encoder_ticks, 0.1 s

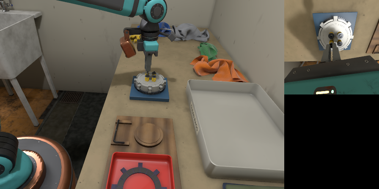R joints -2 4 101 0 75 -166, 693 18 105, 0 0 -100, -22 -98 0, 8. Camera 421 -573 460, 31 73 -61, 93 -37 4
2029,2094,3196,2049,2898,165,8

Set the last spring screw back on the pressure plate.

2029,2096,3202,2049,2891,160,0
